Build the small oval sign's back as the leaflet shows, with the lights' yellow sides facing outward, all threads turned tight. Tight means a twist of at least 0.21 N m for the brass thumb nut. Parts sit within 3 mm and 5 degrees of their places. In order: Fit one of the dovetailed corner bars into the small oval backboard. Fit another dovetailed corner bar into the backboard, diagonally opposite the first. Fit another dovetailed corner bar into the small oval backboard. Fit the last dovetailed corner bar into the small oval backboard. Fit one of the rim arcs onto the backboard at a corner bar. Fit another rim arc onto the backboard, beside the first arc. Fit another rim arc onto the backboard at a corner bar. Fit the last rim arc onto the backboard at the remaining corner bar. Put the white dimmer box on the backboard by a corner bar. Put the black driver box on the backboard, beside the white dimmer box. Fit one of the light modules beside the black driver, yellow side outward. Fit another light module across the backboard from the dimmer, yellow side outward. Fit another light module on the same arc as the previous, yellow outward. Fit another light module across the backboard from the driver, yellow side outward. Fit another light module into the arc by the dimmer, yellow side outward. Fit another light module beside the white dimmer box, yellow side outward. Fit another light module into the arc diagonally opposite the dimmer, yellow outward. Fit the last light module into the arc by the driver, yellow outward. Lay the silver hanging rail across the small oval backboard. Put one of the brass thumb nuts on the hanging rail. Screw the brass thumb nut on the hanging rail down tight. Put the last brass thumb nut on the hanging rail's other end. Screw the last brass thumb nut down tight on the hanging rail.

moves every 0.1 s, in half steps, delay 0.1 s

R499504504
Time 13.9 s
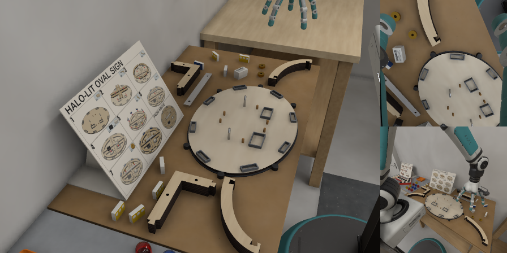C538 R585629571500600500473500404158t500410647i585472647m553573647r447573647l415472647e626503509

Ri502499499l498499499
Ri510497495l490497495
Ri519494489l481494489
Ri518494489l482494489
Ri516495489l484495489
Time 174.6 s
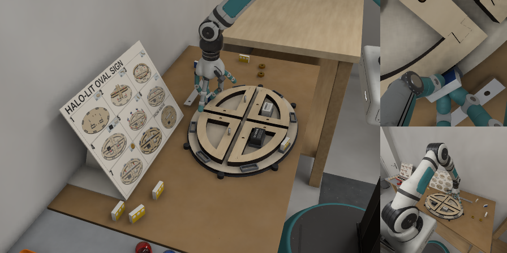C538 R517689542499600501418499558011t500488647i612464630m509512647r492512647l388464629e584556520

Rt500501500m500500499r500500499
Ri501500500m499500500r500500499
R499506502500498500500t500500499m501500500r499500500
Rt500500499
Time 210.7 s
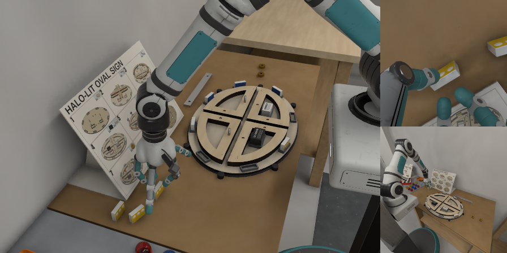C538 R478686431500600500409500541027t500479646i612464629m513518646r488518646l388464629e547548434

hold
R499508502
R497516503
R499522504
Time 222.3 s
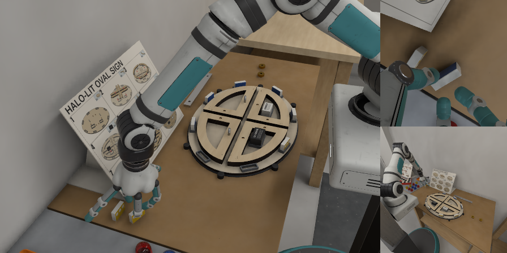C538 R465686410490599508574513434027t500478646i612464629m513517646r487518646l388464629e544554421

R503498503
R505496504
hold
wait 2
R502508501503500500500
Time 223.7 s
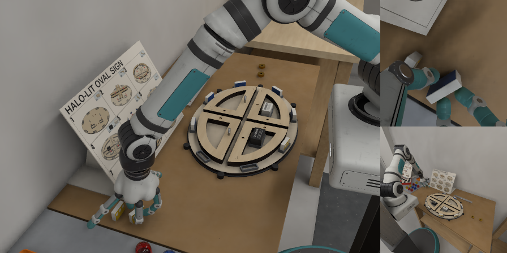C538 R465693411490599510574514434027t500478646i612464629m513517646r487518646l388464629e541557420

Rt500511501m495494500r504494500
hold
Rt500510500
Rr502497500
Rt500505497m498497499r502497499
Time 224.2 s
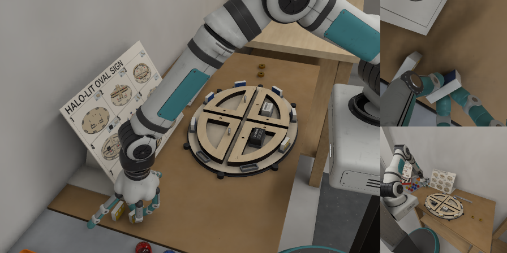C538 R465693411490599510574514434014t500488648i612464629m509513647r490513647l388464629e541557420

Rt500507497m498495499r503495499
Rt500508495m497494498r504494498
Rt500509495m497492497r505493497
Rt500510493m496492495r505492495
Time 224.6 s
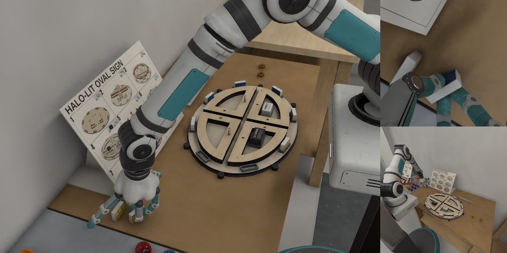C538 R465693411490599510574514434012t500489647i612464629m509513648r491513648l388464629e541557420

Rt500510493m496491494r505491494
hold
hold
R504478501499506502500
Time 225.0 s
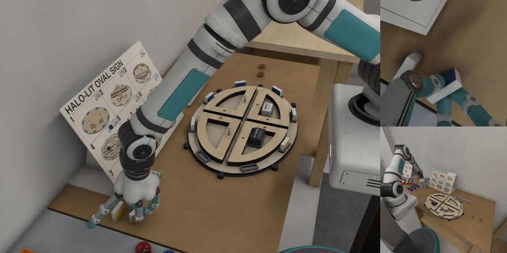C538 R465693411490599510574514434011t500489646i612464629m509512647r492512647l388464629e541557420

R506454505499514502500
R517434520496528502500
R531428537493544502500
R548438560492558501500
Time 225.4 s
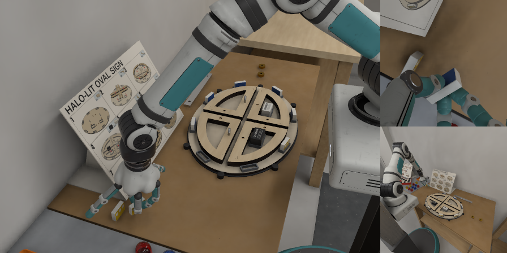C538 R467683413490599509562513423011t500489646i612464629m509512647r492512647l388464629e548548424

R561458577490570499500
R565480583490576499500
R565494583492578501500
R567498582493580499500
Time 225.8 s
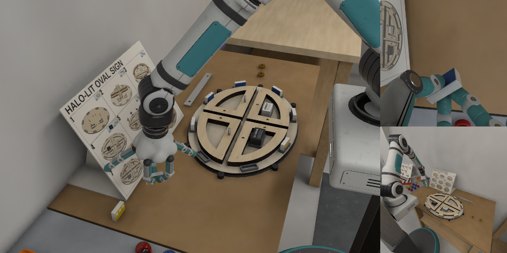C538 R480675429493600506515507401011t500489646i612464629m509512647r492512647l388464629e556539433

R567498582493582499500
R567498582494580498500
R565500583494578498500
R564504582495572496500
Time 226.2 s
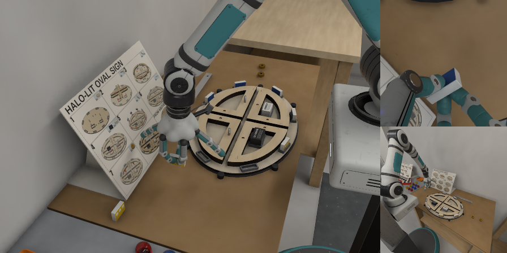C538 R494676447497600504456502410011t500489646i612464629m509512647r492512647l388464629e563535441

R564510579497564497500
R556522567498552496500
R542532552500540497500
R525536532500526497500
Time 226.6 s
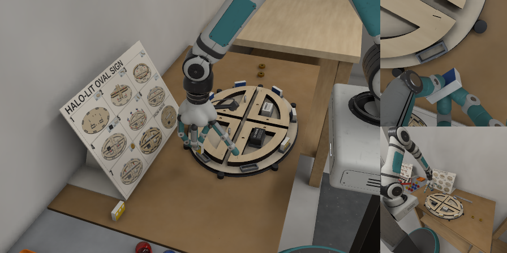C538 R506679462500600501421501438011t500489646i612464629m509512647r492512647l388464629e564535448

R515534516500514500500
R508520507500506500500
hold
hold
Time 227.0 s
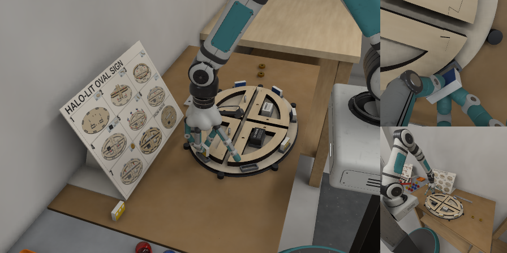C538 R509685465501600501415502447011t500489646i612464629m509512647r492512647l388464629e561537450

hold
R501500498502500501500
hold
R501504498500502503500
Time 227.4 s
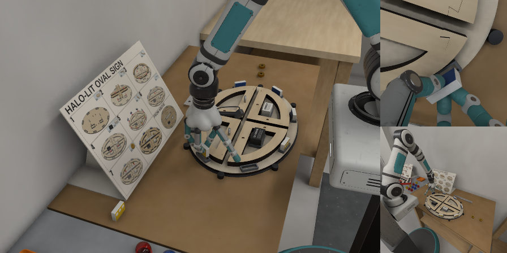C538 R509685465501600502416502446011t500489646i612464629m509512647r492512647l388464629e561537450

R502506501
R503508503
R502508501
R503508500
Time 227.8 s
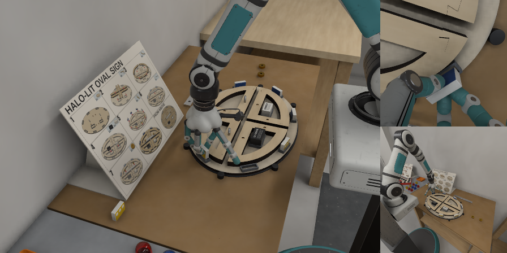C538 R509687465500600502415501447011t500489646i612464629m509512647r492512647l388464629e560538450

R503508500
R503508500
R502510501
hold
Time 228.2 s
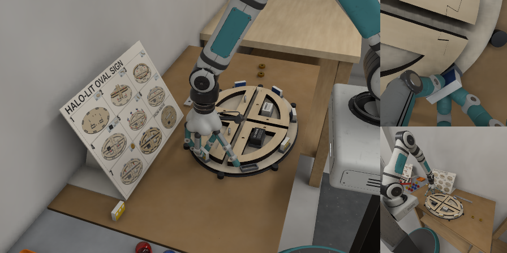C538 R509690465500600502415501447011t500489646i612464629m509512647r492512647l388464629e559539451

R502502501
Rt500502501m499500500r499499500
Rr499499499
Rt500504502r499498499
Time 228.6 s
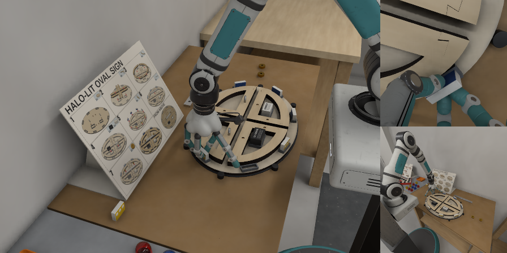C538 R509690465500600502415501447012t500489647i612464629m509513647r491513648l388464629e558539451

Rt500495500m505506500r495505500
Rt500491499r495505500
Rt500490500m506505500r495505500
Rt500489499m503502500r497504500
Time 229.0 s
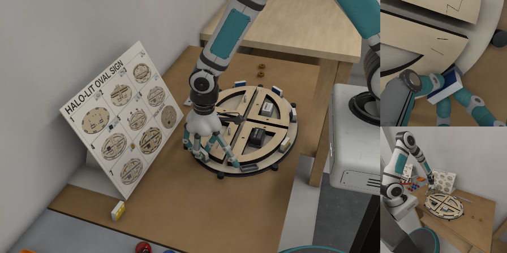C538 R508690465500600502415501447023t500486646i612464629m513518647r487518647l388464629e558539451

Rt500489499m500499500r500501500
Rt500491500m498499500r502499500
Rt500496503m498499500
Rt500505504
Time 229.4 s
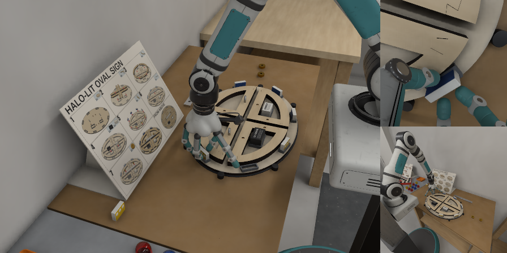C538 R509690465500600502415501447027t500479644i612464629m513518647r487519647l388464629e558539451

Rr501499500
hold
hold
R500506500
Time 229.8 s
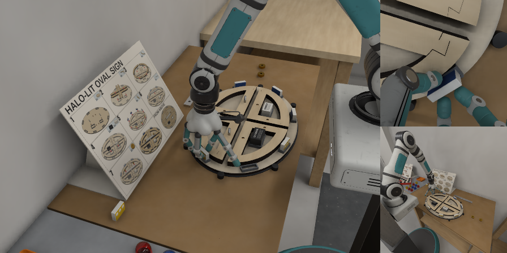C538 R509689465500600502415501447023t500484647i612464629m513518647r488518647l388464629e559539451

hold
hold
R500480500499496502500t500497499m499498499r501498499
R498452499502492501500t500493499m500500499r500500499
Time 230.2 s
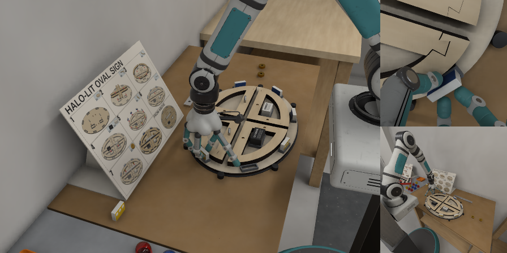C538 R509688465501600502416501446023t500484647i612464629m512517647r488517647l388464629e560538450

R494422492503478500500t500494499
R486406483506462500500t500497500
R466410466507448498500r499500500
R448426450508438497500
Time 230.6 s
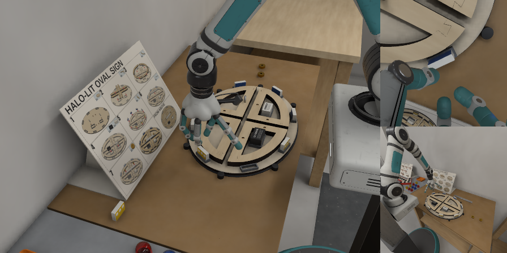C538 R505670461500600506432504426026t500478646i612464629m512517646r488517646l388464629e570530445

R435454438510432495500
R429478433508430494500
R426494430509428492500
R427498431511426491500
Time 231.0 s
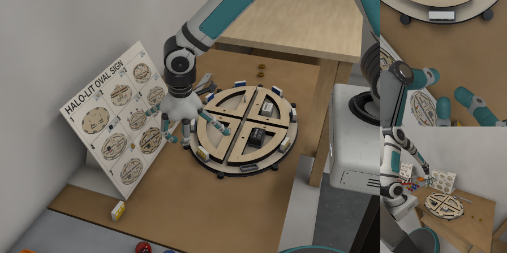C538 R489664447500599513479513403026t500479646i612464629m512517646r488517646l388464629e565533437

R430498431511426491500
R430498431509428489500
R430498431509428487500
R428500430510428485500
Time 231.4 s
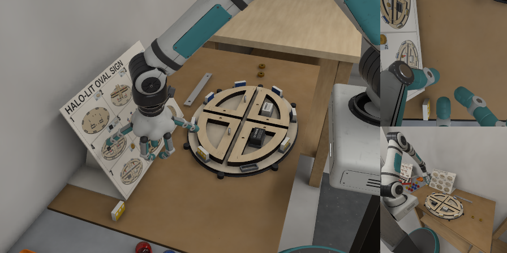C538 R473664432500598521534519408026t500479646i612464629m512517646r488517646l388464629e554541429

R426506430510430485500
R430518431510432485500
R438540441507438485500
R451560452506448487500
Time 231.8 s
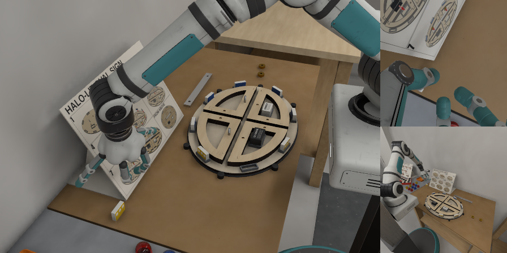C538 R458668417500596528576518438026t500479646i612464629m512517646r488517646l388464629e543555420

R468568470506458490500
R485566484505468491500
R495554493502480494500
R500540500501488498500
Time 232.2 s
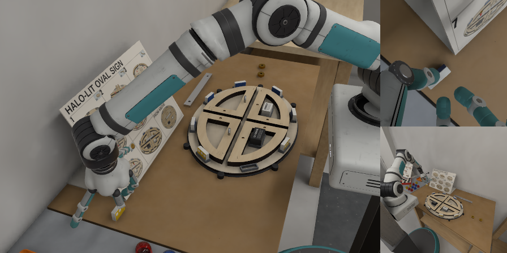C538 R453682413500595532590513459026t500479646i612464629m512517646r488517646l388464629e536568415

R502520501
R504506501
hold
hold
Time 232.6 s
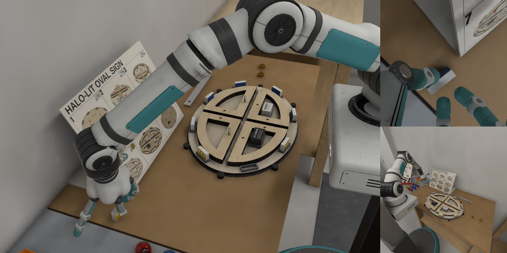C538 R453685413499595532591514462026t500479646i612464629m512517646r488517646l388464629e535569415

R502508504
R502518504
R503524503
R503524503
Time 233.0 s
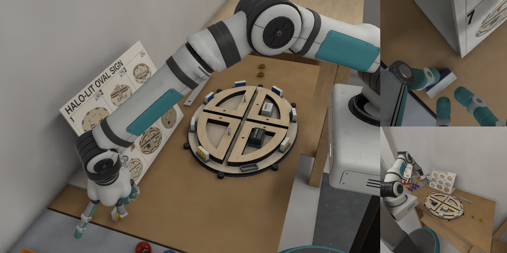C538 R453689413499595532591514461026t500479646i612464629m512517646r488517646l388464629e534572415

R503520503
R503514503
hold
hold
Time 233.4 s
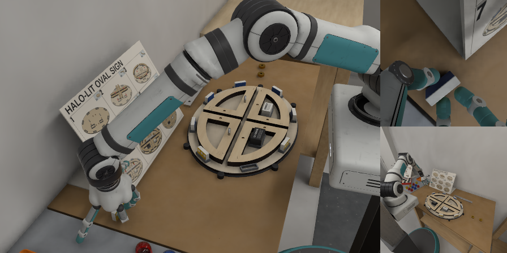C538 R453693413499595532591514461026t500479646i612464629m512517646r488517646l388464629e534574415

R503496500
hold
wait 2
Rt500510501m496494500r504494500
hold
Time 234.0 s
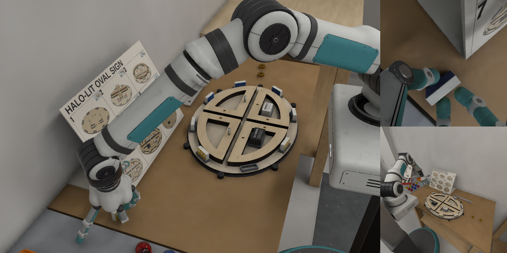C538 R453693413499595532591514461024t500480647i612464629m512517647r488516647l388464629e534573415

Rt500510500r504495500
hold
Rt500506498m498498500r502497499
Rt500507497m497496499r503496498
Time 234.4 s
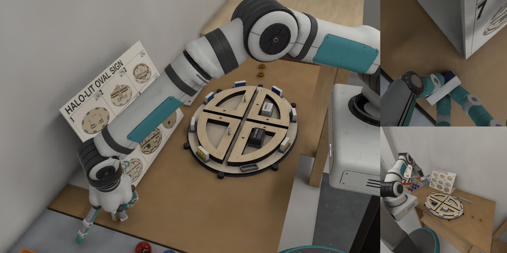C538 R453692413499595532591514461013t500488648i612464629m509513647r491513647l388464629e534573415

Rt500509496m497495499r504495498
Rt500510495m496493497r504493497
Rt500510494m496492496r505492496
Rt500510493m496491494r505491494
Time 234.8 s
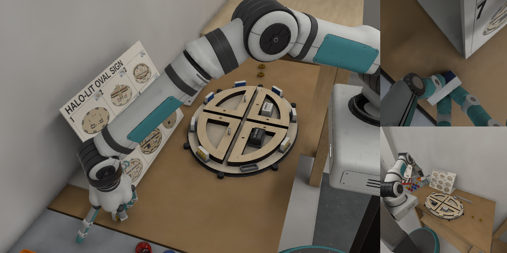C538 R453692413499595532591514461011t500489647i612464629m508513648r491513648l388464629e534573415

hold
hold
R503478503
R509456505499504502500
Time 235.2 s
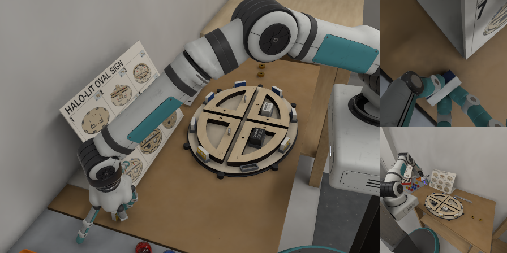C538 R453691413499595532591514461011t500489647i612464629m509512647r492512647l388464629e534573415

R531444513497510500500
R557446526497516500500
R585464539494524500500
R604484548494530500500
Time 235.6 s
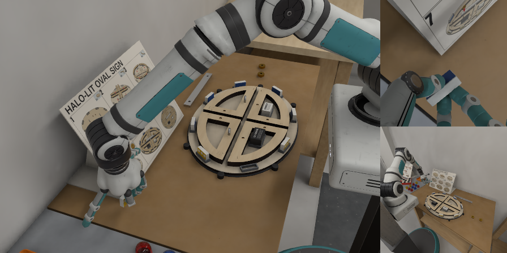C538 R464681418502596529586513451011t500489647i612464629m509512647r492512647l388464629e541558419

R613496553496534499500
R613498553494534498500
R614498554495536496500
R614498554495538496500
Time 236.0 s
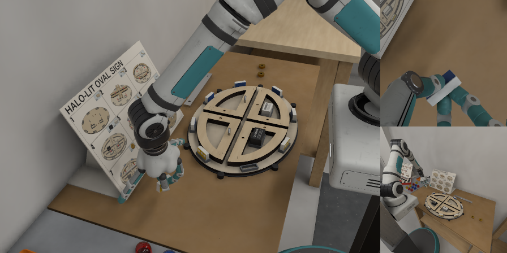C538 R488681429509597524571511430011t500489647i612464629m509512647r492512647l388464629e551545426

R613498553497540495500
R613498553498538496500
R614498551498536496500
R614498551500534494500
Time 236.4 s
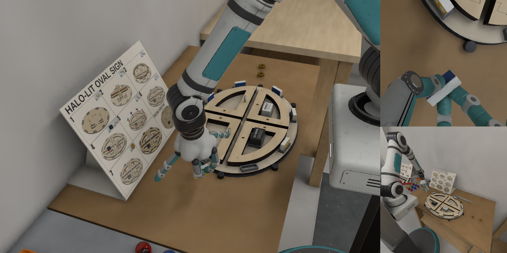C538 R513681440518597518548507413011t500489647i612464629m509512647r492512647l388464629e560537433

R607498551500530494500
R598500545500526494500
R585502539501520496500
R570504532501514496500
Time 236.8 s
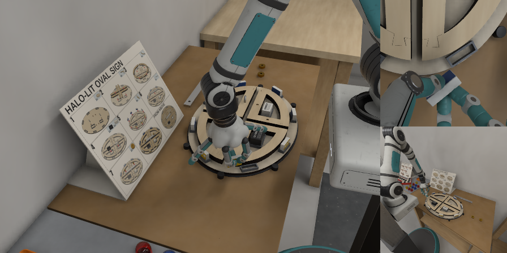C538 R534681449524596514530506405011t500489647i612464629m509512647r492512647l388464629e567532438

R550512522501510498500
R531520513501506498500
R515516507
hold
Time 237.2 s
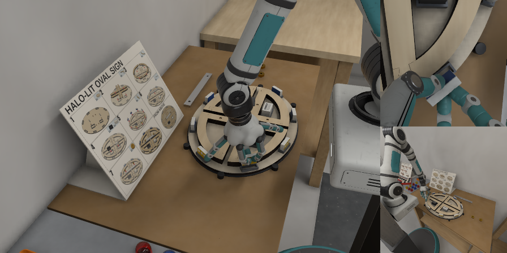C538 R541685453526596513526506404011t500489647i612464629m509512647r492512647l388464629e567532441

hold
hold
R504498501
R504500501
R504502501
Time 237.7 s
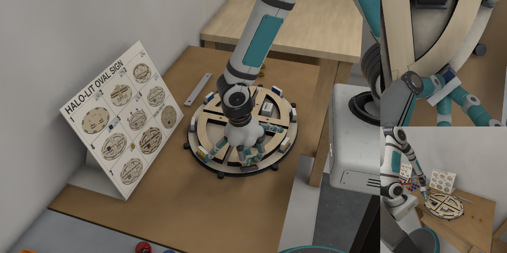C538 R541685453526596513526506404011t500489647i612464629m509512647r492512647l388464629e567532441

R504506501
R504508501
R502508501
R502508501499500502500
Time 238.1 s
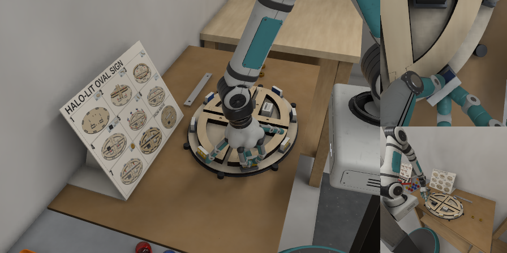C538 R541687453526596513526506404011t500489647i612464629m509512647r492512647l388464629e565533441

R502510501
R504508501
R502508501
R502508501
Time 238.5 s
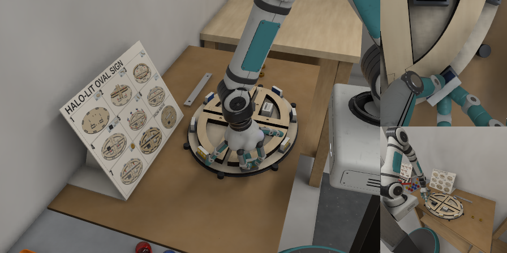C538 R541689452525596513526506404011t500489647i612464629m509512647r492512647l388464629e563534441

hold
hold
hold
Rt500501500m500499500r500499500
Rt500501500m500499500r501500500
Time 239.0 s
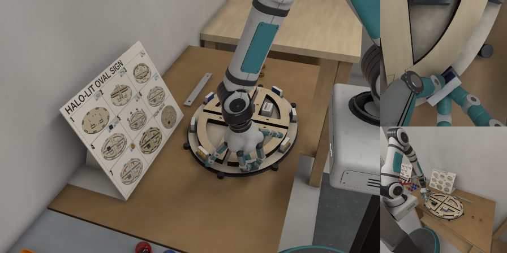C538 R541690452525596513526506404011t500489647i612464629m509512647r492513647l388464629e563535441

Rt500499500m500501500r500501500
Rm500500499r500500499
R503498503t500499499m501500499r499500499
R503492503500502500500t500498500m501501500r499500500
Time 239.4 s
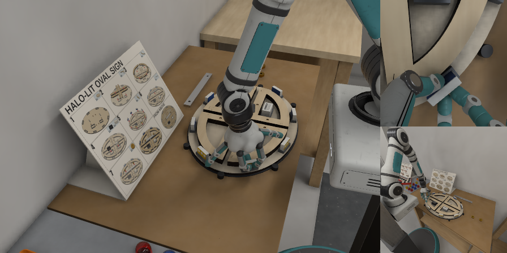C538 R541689452525596513526506404014t500488647i612464629m509514647r491514647l388464629e563535441

R503468503500506500500t500494500m503504500r496503500
R502446507503514503500t500489500m505506500r495506500
R494440532509536508500t500488500m506508500r494508500
R486450559515560510500t500491500m505506500r495507500
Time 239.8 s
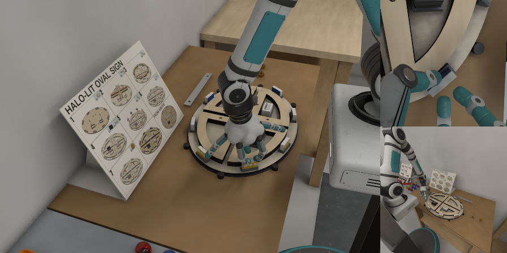C538 R541680455524596512512509401029t500478647i612464629m513519647r487519647l388464629e572529442

R480470578516574512500r497503500
R478490584518580513500m501501500
R479498582518584513500
R480500578518586513500
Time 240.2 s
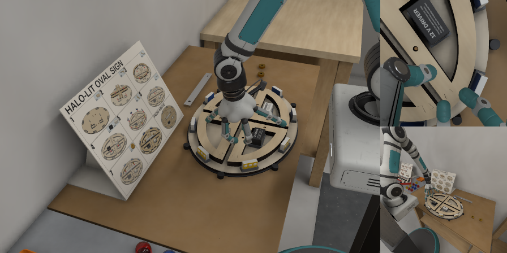C538 R536677472522597510454520413038t500473647i612464629m516522647r484522647l388464629e573529449

R481498574519588514500
R481498571519588514500
R482498569517588514500
R485498566515588513500
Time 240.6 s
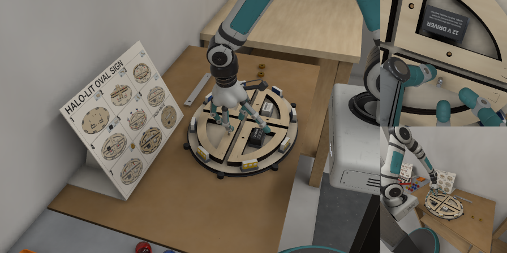C538 R531677488519598509409521463038t500473647i612464629m516522647r484522647l388464629e572532456

R486498565515588513500
R485498563515588513500
R483500562514590512500
R483498562514590512500
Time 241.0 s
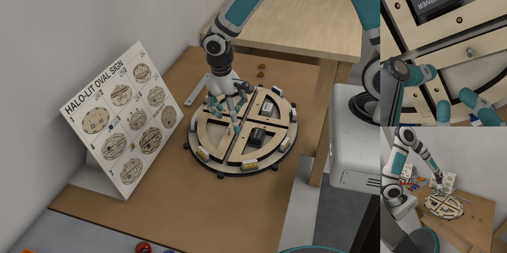C538 R527677501516598508405513530038t500473647i612464629m516522647r484522647l388464629e570535463

R483498562512590510500
R484498561511590512500
R484500561511590512500
R484498561509590511500
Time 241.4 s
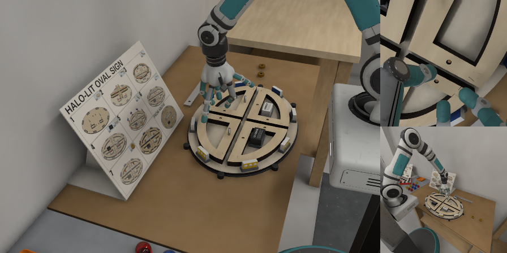C538 R523677515513599506445502584038t500473647i612464629m516522647r484522647l388464629e569538470

R484498561508590509500
R486498562508590509500
R486498562508590509500
R483498562508590509500
